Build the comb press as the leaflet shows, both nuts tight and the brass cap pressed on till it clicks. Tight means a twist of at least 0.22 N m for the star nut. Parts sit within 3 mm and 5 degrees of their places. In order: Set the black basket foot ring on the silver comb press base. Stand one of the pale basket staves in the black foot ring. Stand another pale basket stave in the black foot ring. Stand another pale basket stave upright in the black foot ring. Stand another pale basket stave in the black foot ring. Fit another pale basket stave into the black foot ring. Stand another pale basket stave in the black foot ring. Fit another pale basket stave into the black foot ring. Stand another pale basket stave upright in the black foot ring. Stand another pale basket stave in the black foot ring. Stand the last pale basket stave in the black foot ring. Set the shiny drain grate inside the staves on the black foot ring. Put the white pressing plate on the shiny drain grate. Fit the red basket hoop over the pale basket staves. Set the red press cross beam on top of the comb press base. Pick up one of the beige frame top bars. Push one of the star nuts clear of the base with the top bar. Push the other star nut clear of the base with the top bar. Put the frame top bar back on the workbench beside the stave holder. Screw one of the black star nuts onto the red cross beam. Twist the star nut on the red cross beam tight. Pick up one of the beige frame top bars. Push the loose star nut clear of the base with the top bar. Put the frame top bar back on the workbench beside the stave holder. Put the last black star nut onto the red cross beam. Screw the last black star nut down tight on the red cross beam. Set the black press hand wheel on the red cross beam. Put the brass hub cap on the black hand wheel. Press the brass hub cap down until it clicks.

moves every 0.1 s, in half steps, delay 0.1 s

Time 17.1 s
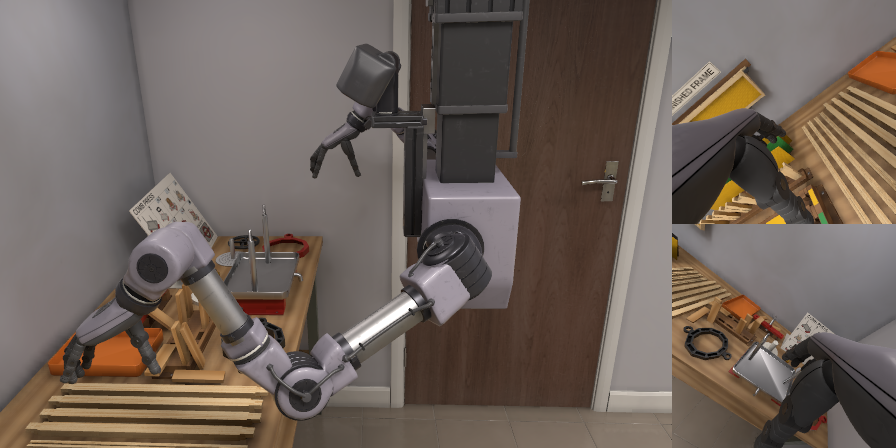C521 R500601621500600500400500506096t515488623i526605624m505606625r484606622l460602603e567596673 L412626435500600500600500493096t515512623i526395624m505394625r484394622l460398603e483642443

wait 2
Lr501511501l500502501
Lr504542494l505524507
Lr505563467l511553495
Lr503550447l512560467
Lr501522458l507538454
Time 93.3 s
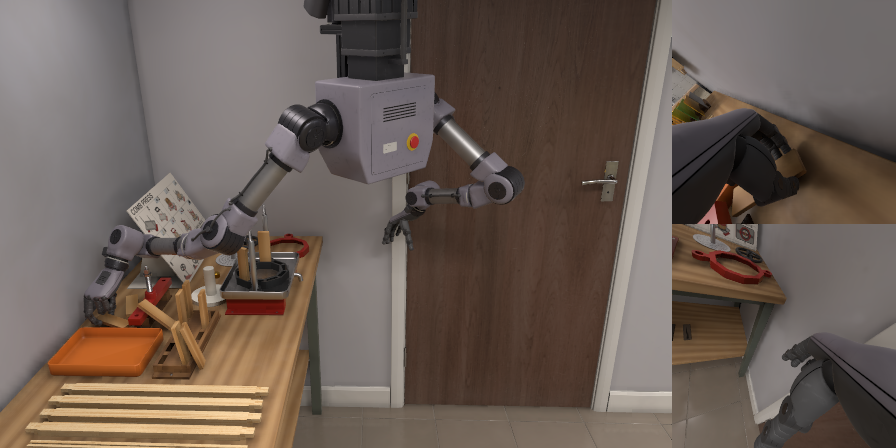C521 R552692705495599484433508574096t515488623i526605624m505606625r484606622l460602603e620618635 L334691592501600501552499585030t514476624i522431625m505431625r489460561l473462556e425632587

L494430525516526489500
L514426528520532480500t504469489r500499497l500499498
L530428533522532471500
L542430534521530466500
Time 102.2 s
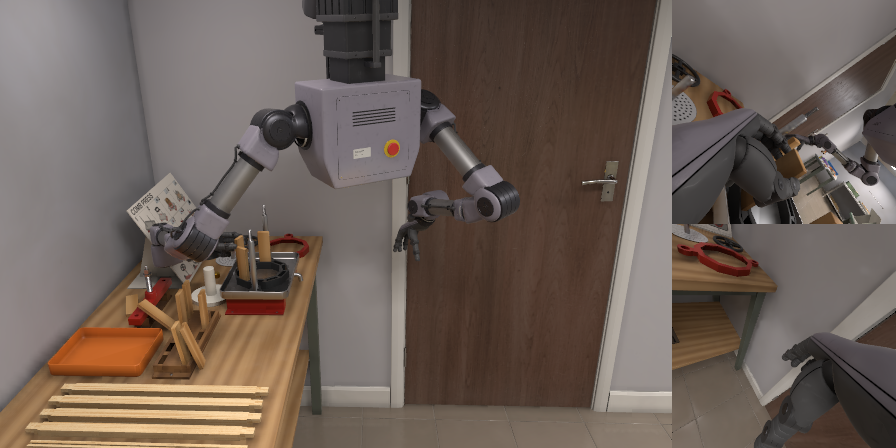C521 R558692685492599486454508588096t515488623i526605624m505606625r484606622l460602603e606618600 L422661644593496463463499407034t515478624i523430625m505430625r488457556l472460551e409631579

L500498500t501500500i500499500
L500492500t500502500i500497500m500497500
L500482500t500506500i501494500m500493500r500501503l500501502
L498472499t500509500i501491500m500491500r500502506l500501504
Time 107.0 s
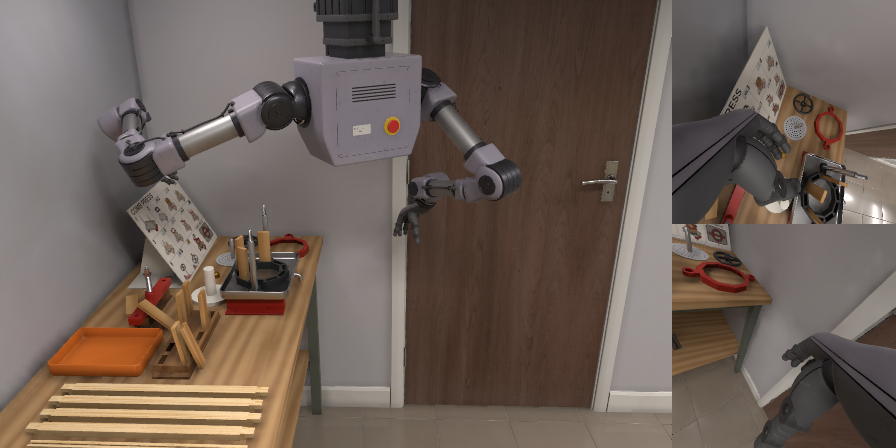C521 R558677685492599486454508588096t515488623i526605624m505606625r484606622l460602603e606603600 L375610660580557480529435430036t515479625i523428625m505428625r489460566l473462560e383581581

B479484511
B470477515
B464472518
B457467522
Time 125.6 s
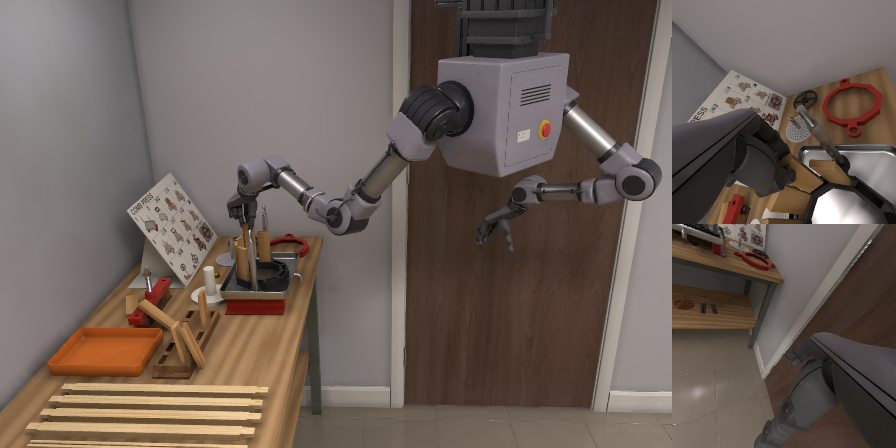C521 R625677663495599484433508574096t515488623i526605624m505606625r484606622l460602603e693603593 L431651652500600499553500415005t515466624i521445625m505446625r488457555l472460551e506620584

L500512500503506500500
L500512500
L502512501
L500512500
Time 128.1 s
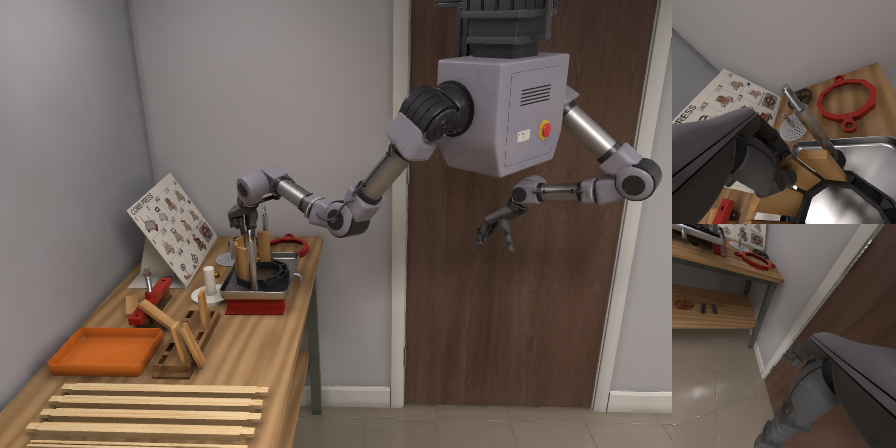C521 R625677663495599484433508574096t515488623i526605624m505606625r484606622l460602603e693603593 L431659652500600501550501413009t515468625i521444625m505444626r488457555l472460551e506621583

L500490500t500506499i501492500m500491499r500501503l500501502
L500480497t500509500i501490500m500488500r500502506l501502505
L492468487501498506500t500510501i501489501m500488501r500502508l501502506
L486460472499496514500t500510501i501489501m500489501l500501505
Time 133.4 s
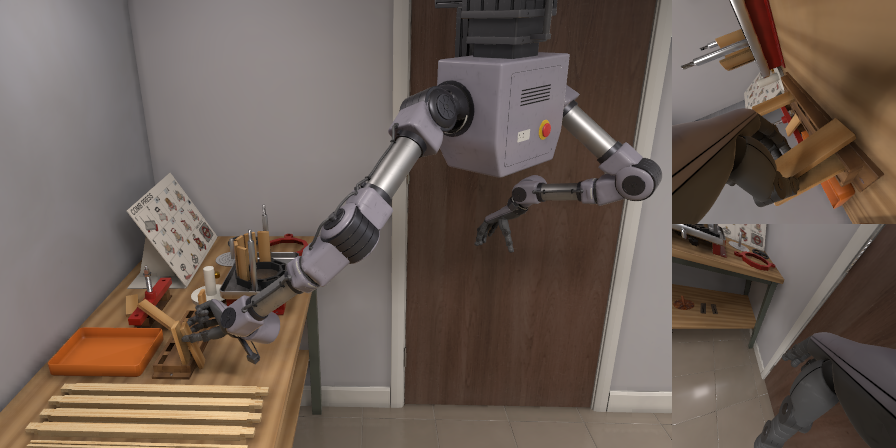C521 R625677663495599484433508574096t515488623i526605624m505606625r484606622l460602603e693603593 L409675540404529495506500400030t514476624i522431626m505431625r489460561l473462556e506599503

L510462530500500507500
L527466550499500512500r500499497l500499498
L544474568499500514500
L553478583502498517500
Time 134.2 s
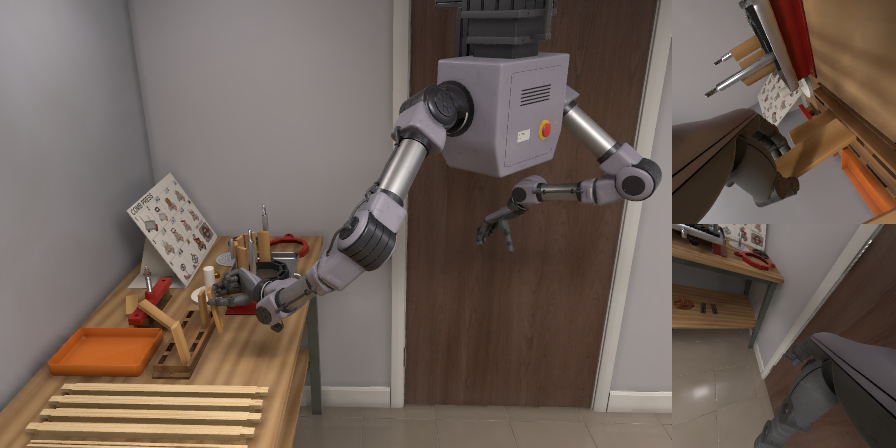C521 R625677663495599485433508574096t515488623i526605624m505606625r484606622l460602603e693603593 L421663561402515491509501400030t514477624i522432625m505432625r488458556l472461552e516603500

L568478586503496512500
L571478586502496511500
L569476585500494513500
L565476589500494513500
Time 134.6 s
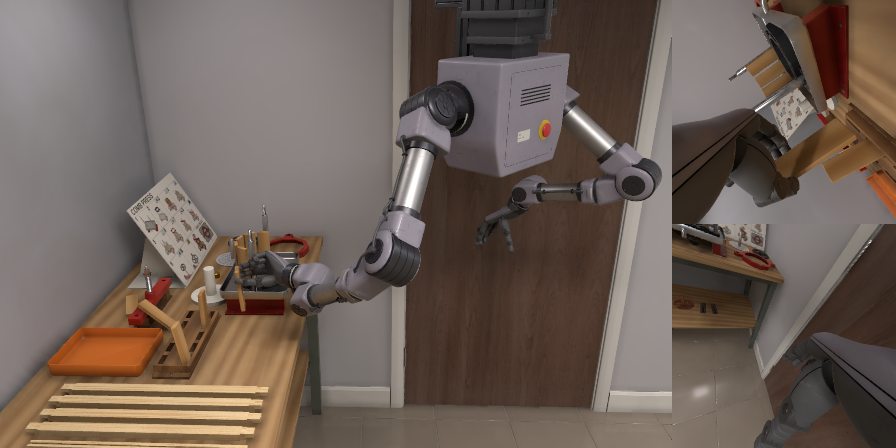C521 R625677663495599485433508574096t515488623i526605624m505606625r484606622l460602603e693603593 L437658581401506487513504401030t514477624i522432625m505432625r488458556l472460552e529616506

L558478592499494512500
L546480595497492508500
L535486599496492505500
L528490606495494504500
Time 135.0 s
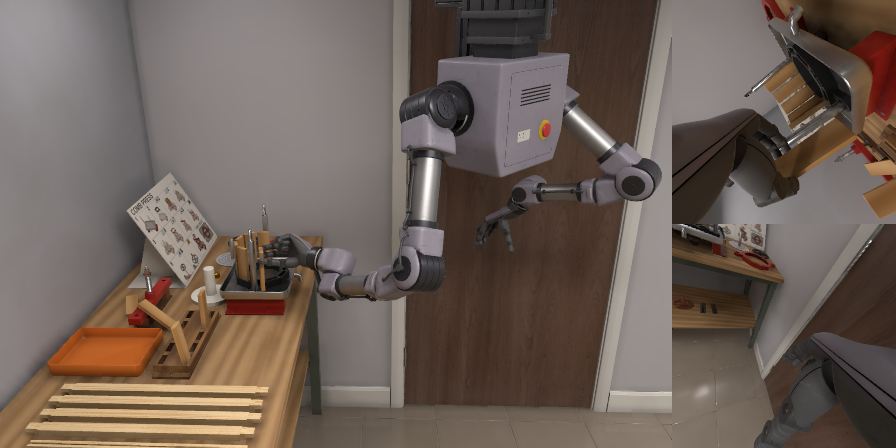C521 R625677663496599485433508574096t515488623i526605624m505606625r484606622l460602603e693603593 L449653600402498481519505402030t514477624i522432625m505432625r488458556l472460552e544629522

L521494611496494502500
L518498612497496498500
L518502609498496496500
L518506596498496496500
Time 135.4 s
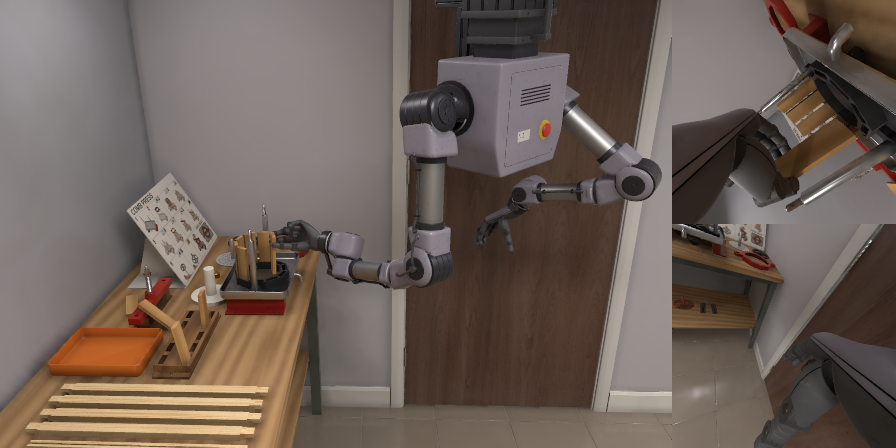C521 R625677663496599485433508574096t515488623i526605624m505606625r484606622l460602603e693603593 L454652620403496477523502403030t514477624i522432625m505432625r488458556l472460552e553637547

L516510585498496496500
L512512554498498496500
L507512528
L504508508
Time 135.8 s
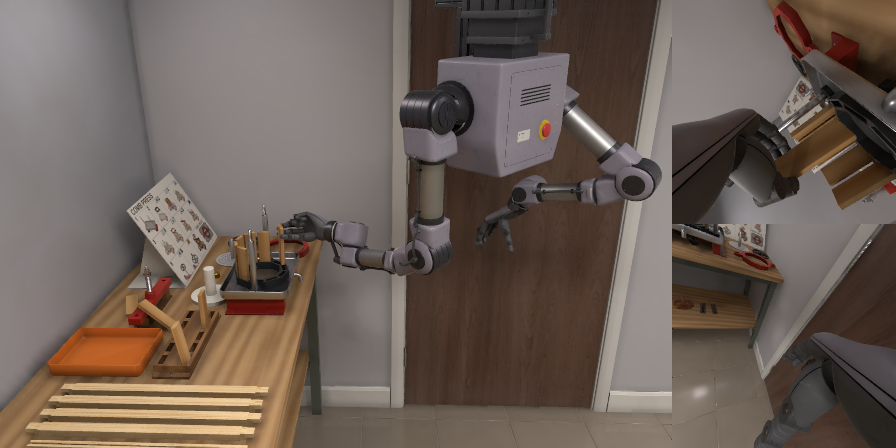C521 R625677663495599485433508574096t515488623i526605624m505606625r484606622l460602603e693603593 L458653641404498473527500404030t514477624i522432625m505432625r488458556l472460552e556637565

hold
L500500500501500498500
hold
hold
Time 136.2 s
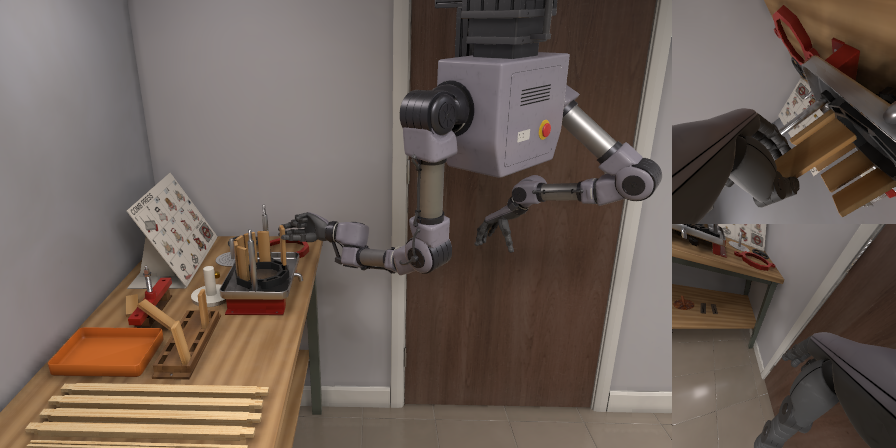C521 R625677663495599484433508574096t515488623i526605624m505606625r484606622l460602603e693603593 L459655642404499473527500404030t514477624i522432625m505432625r488458556l472460552e556637566

hold
L498506499
L498510499500502497500
L498510499
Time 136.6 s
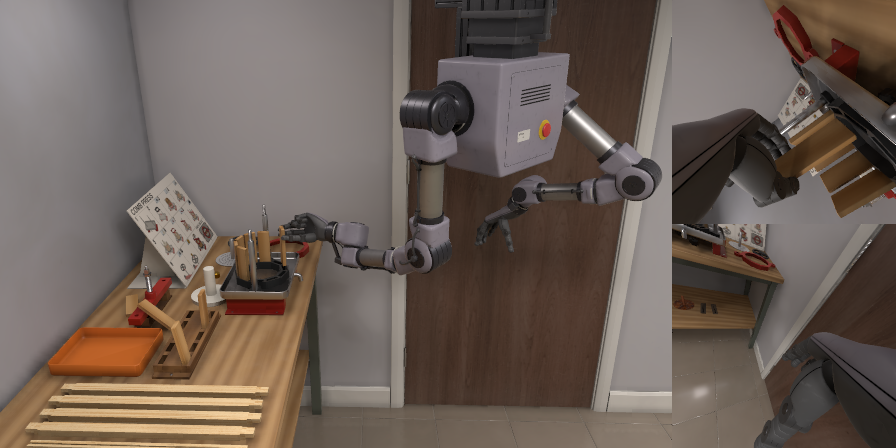C521 R625677663495599484433508574096t515488623i526605624m505606625r484606622l460602603e693603593 L459655642404499474526500404030t514477624i522432625m505432625r488458556l472460552e556637566

L500512497500502497500
L500512500
L500512500
L500512500
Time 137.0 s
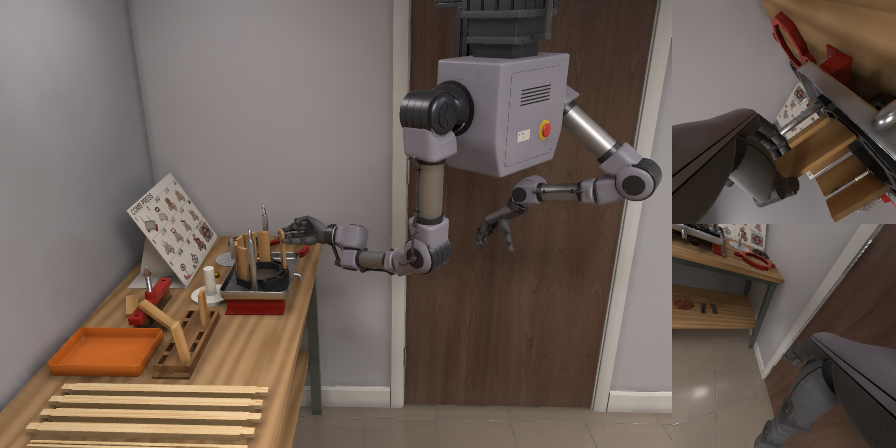C521 R625677662495599484433508574096t515488623i526605624m505606625r484606622l460602603e693603593 L459658642403501475525499403030t514477624i522432625m505432625r488458556l472460552e555637565

L498512499
L500512500500502500500
L500512500
L500512500
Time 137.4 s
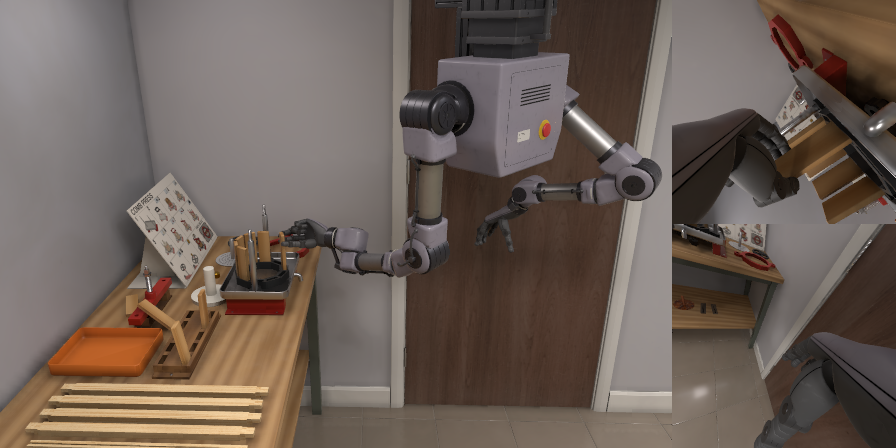C521 R625677663495599484433508574096t515488623i526605624m505606625r484606622l460602603e693603593 L458660642403501475525499403030t514477624i522432625m505432625r488458556l472460552e554637565

L500510500
L500510500
L500512500
L500512500
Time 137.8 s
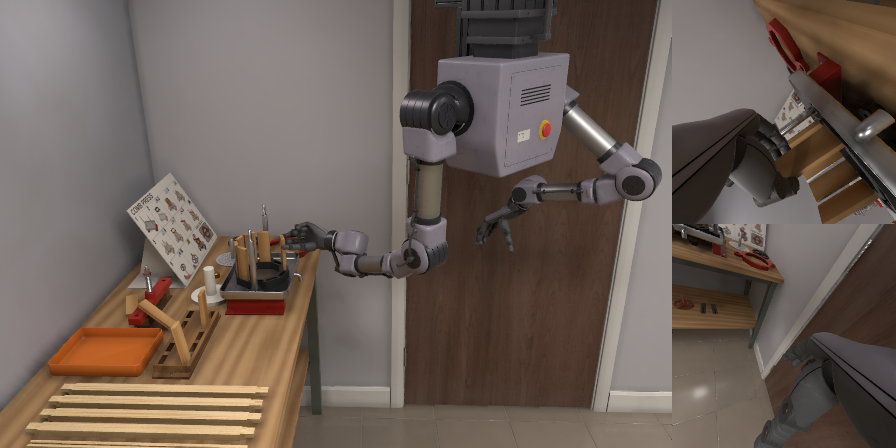C521 R625677663495599484433508574096t515488623i526605624m505606625r484606622l460602603e693603593 L459663641403501476524499403030t514477624i522432625m505432625r488458556l472460552e553638565

L500514500
L503498500
L503494500t507469490m500515494r500499500l500499499
hold
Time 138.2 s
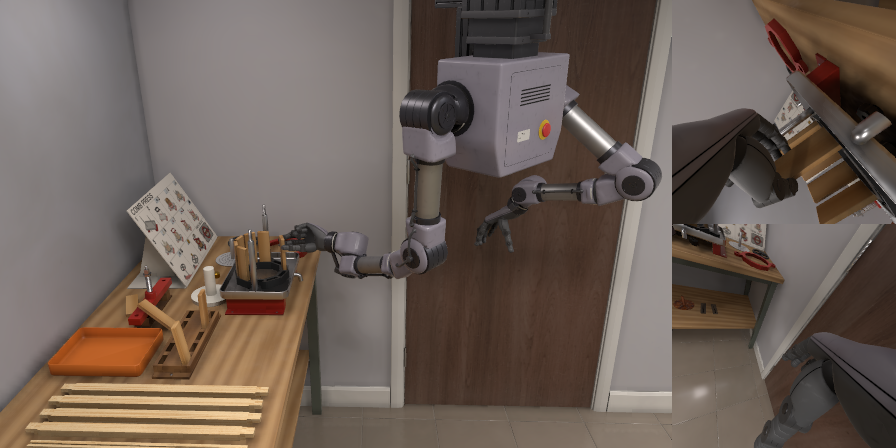C521 R625677663495599484433508574096t515488623i526605624m505606625r484606622l460602603e693603593 L459663641403501476524499403030t513477624i522432625m505432625r488458556l472460552e553637565

hold
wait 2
Lt503484497i499508498m500507498
L499498502t499500500i500501500m500501500
Lt500501500i500499500m500499500
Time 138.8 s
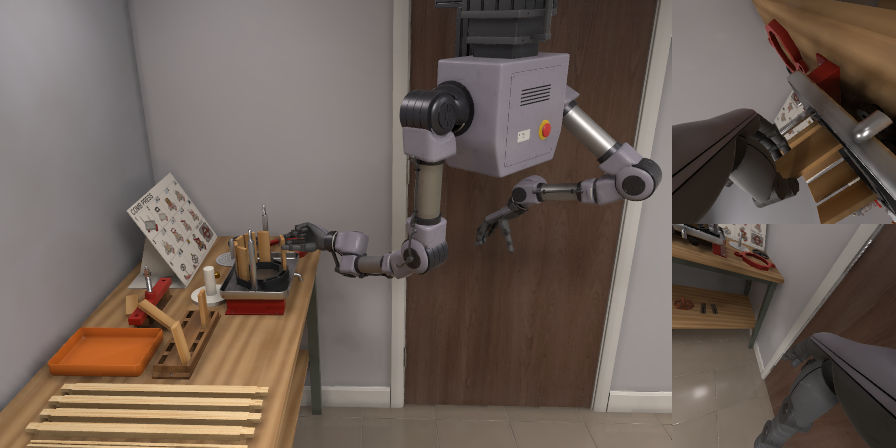C521 R625677663495599484433508574096t515488623i526605624m505606625r484606622l460602603e693603593 L459663641403501476524499403031t513478624i522432625m505432625r488457556l472460551e553638565

hold
Lt501499500i500499500m500499500
L500498500t501500500i500499500m500499500
L500490500t500504500i501495500m500495500
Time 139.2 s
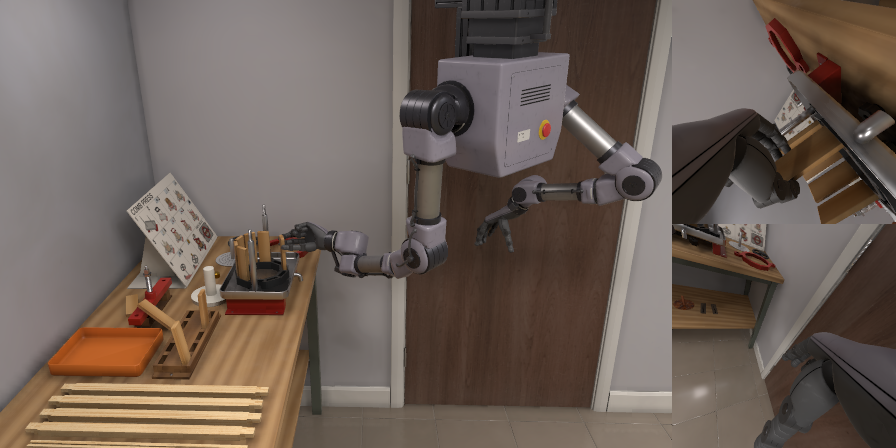C521 R625677663495599484433508574096t515488623i526605624m505606625r484606622l460602603e693603593 L458663642403501476524499403035t513480624i523430625m505430625r488457556l472460551e553638565

L500480500t501507500i501492500m500491500r500502504l500501504
L498466499502498497500t501508500i501490500m500490500r500503507
L495452496506494495500t501505500m500493500l500501504
L486446492514490488500r500501505l500501504
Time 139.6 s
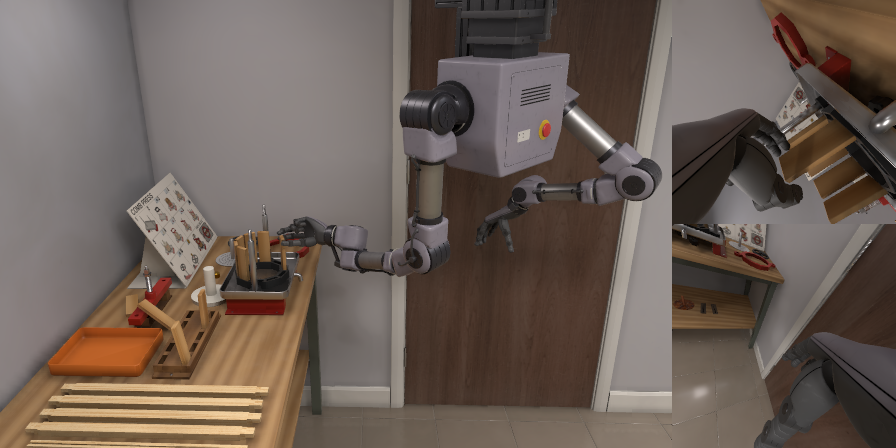C521 R625677662495599484433508574096t515488623i526605624m505606625r484606622l460602603e693603593 L458658641403502475525500403049t514486624i523422626m505422625r488459560l472460554e555637565

L479444484522486481500r500500504l500501504
L471446468527482478500l500501503
L466448452531478476500l500501502
L461454433534474475500
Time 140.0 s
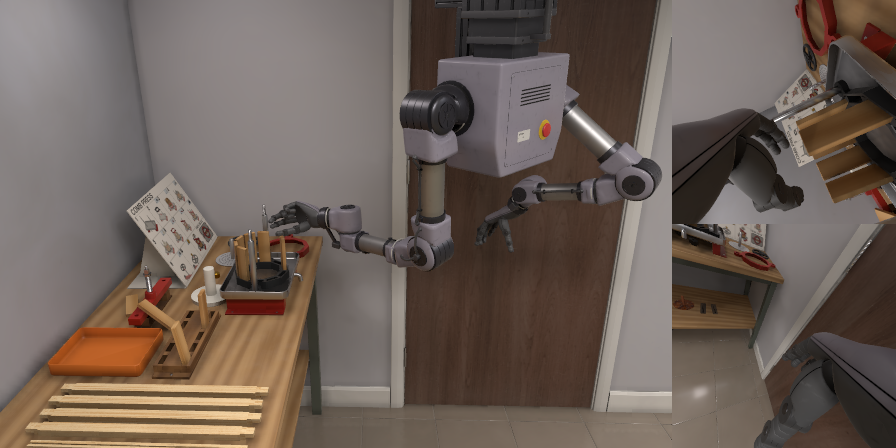C521 R625677663495599485433508574096t515488623i526605624m505606625r484606622l460602603e693603593 L454648637407518468534510407054t515488624i524419625m505419625r489460566l473462558e557637568

L459460419534472475500
L456470409535472477500
L452480411536474475500
L445492416538476473500
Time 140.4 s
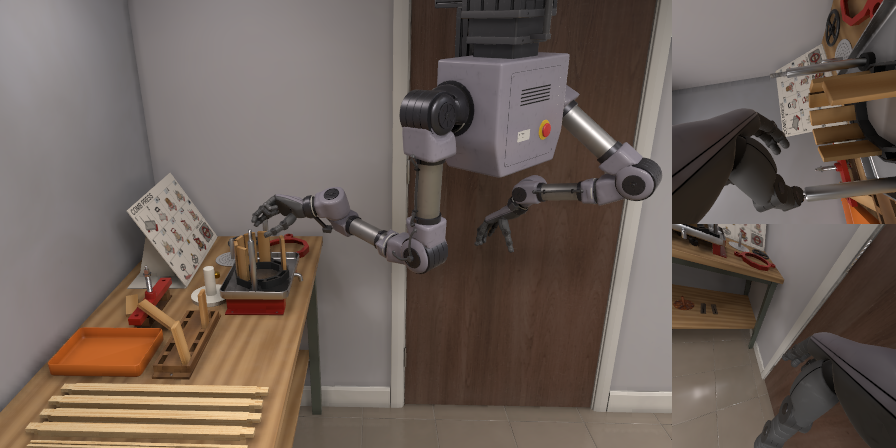C521 R625677663495599484433508574096t515488623i526605624m505606625r484606622l460602603e693603593 L446640621419543460553523419055t515488624i524419625m505419625r489460566l473462559e553637566

L441500425537476471500
L439510434537476471500
L439516441537478471500
L438522443536476469500
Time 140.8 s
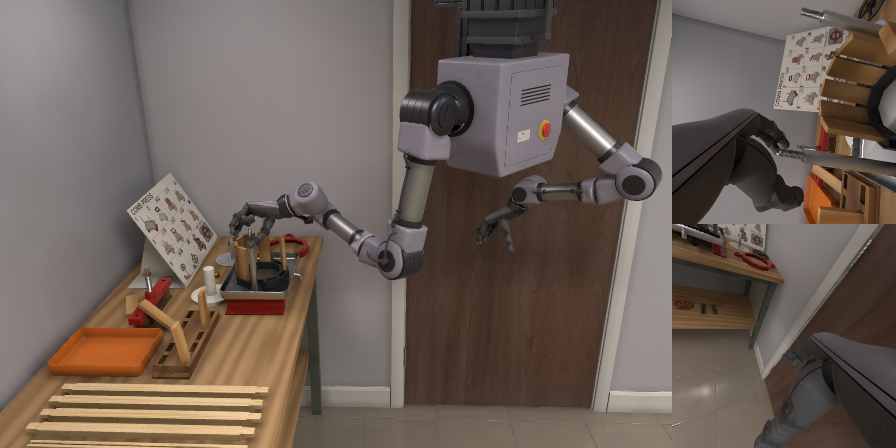C521 R625677663495599484433508574096t515488623i526605624m505606625r484606622l460602603e693603593 L433642604441572465573530439055t515488624i524419625m505419625r489460566l473462559e537636553

L438526446533476467500
L439534444533474467500
L445538443530474467500
L451542443530474467500
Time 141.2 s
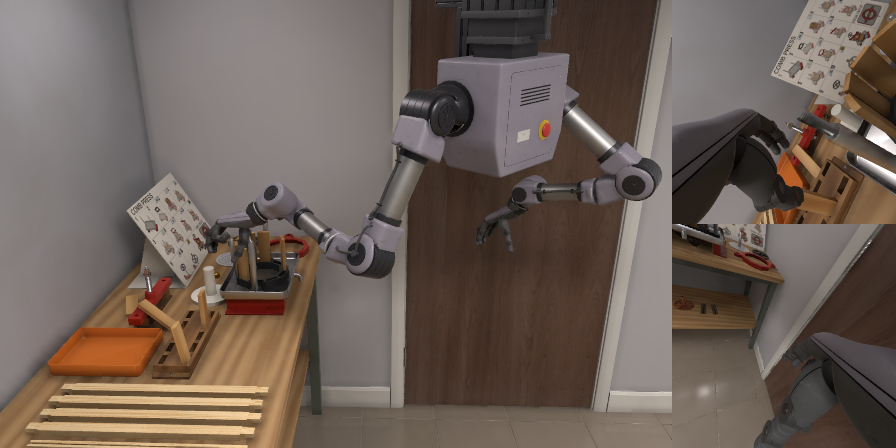C521 R625677663495599484433508574096t515488623i526605624m505606625r484606622l460602603e693603593 L421649593465591476589523460055t515488624i524419625m505419625r489460566l473462559e518629540

L451542443530472467500
L455538443526470469500
L458532446525470471500
L470522457518476479500
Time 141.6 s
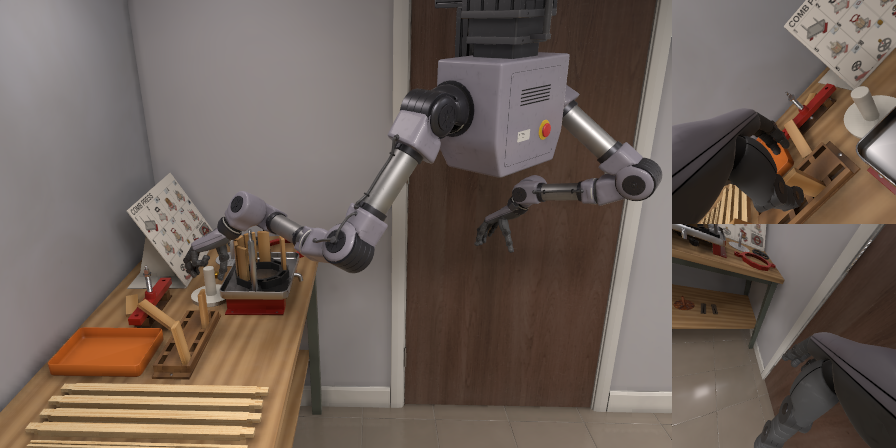C521 R625677663495599484433508574096t515488623i526605624m505606625r484606622l460602603e693603593 L412658582492599491598507484055t515488624i524419625m505419625r489460566l473462559e506619531

L480514470512484487500
L490508487
L497502498501496498500
hold
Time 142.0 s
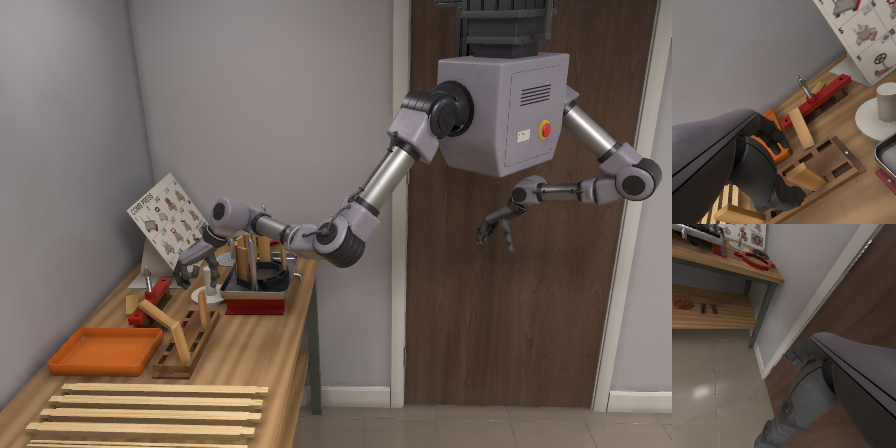C521 R625677662495599484433508574096t515488623i526605624m505606625r484606622l460602603e693603593 L408661577501600499600499494055t515488624i524419625m505419625r489460566l473462559e501614529

L500498500500500500500
hold
L500500500
hold
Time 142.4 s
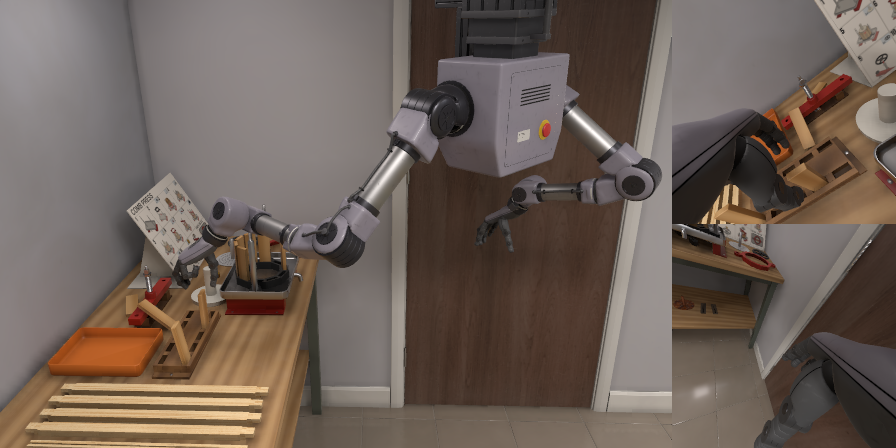C521 R625677663495599484433508574096t515488623i526605624m505606625r484606622l460602603e693603593 L408661577501600499600499494055t515488624i524419625m505419625r489460566l473462559e501614529

hold
hold
hold
L502502501
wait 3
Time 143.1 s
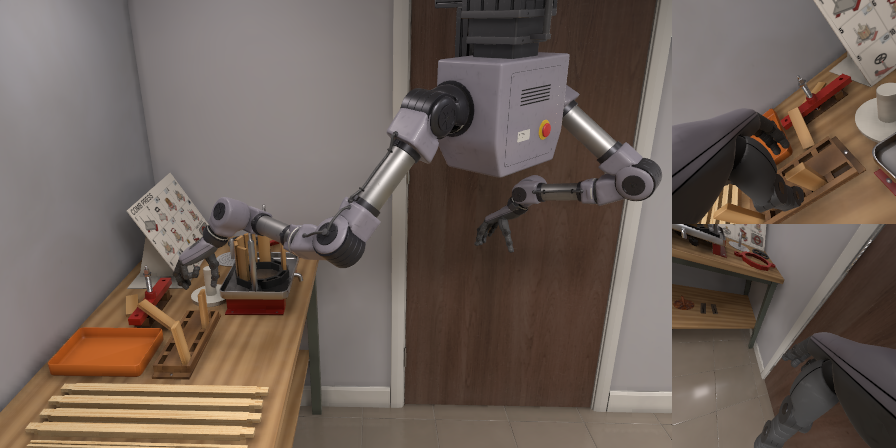C521 R625677663495599484433508574096t515488623i526605624m505606625r484606622l460602603e693603593 L409661577501600499600499494055t515488624i524419625m505419625r489460566l473462559e501615529

L500502500t500496500i500503500m500504500
L500508500t500495500i500505500m500505500
L500512500t500495500m500505500
L500516500t500495500i500505500m500505500
L500518500i500505500m500505500
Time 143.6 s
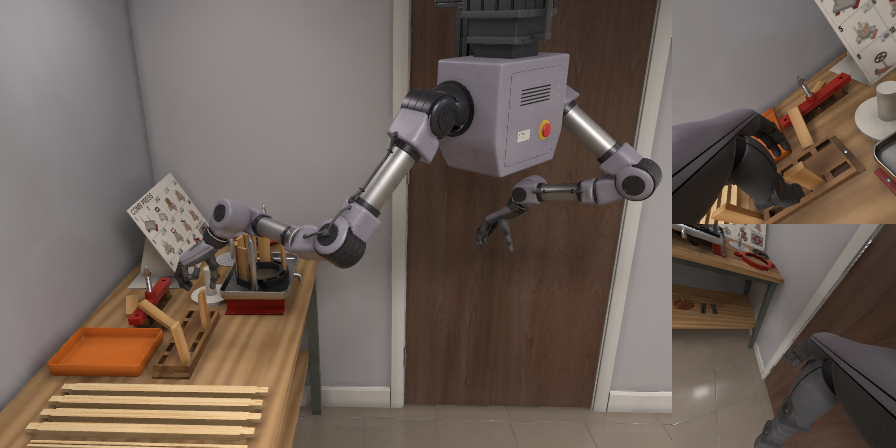C521 R625677663495599484433508574096t515488623i526605624m505606625r484606622l460602603e693603593 L409662577501600499600499494046t515484624i523423626m505423625r489460566l473462559e501615530

L500520500t500496500i499505500m500505500
L498518499t500496500i499505500m500505500
L500518497t500496500i499506500m500505500
L500518500500500503500t500496500i499506500m500505500
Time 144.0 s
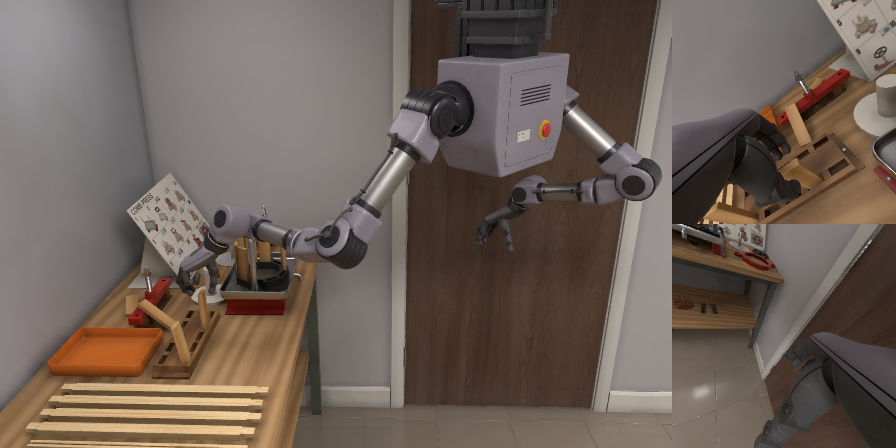C521 R625677663495599484433508574096t515488623i526605624m505606625r484606622l460602603e693603593 L409666577501600499600499494035t515479624i523429626m505430625r489460566l473462559e502617531

L502518501t500495500i499506500m500505500
L500514500t500495500i499506500m500505500
L498510499t500495500i499506500m500505500
Lt500495500i499506500m500505500
